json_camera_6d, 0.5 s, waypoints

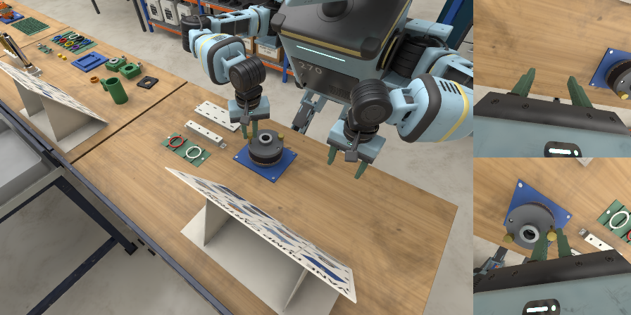R 41 -73 807, 7 63 77, -99 13 -2, 19. L 280 24 679, 7 64 77, -76 -46 45, 64. Base. Camera 1522, -7 -63 -77
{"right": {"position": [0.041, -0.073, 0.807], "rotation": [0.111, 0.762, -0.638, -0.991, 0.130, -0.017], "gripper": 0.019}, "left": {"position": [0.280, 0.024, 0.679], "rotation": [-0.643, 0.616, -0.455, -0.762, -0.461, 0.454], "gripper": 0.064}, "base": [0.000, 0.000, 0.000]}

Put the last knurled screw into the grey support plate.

{"right": {"position": [0.042, -0.066, 0.815], "rotation": [0.111, 0.767, -0.632, -0.992, 0.127, -0.021], "gripper": 0.000}, "left": {"position": [0.280, 0.024, 0.679], "rotation": [-0.643, 0.616, -0.455, -0.762, -0.460, 0.455], "gripper": 0.064}, "base": [0.000, 0.000, 0.000]}
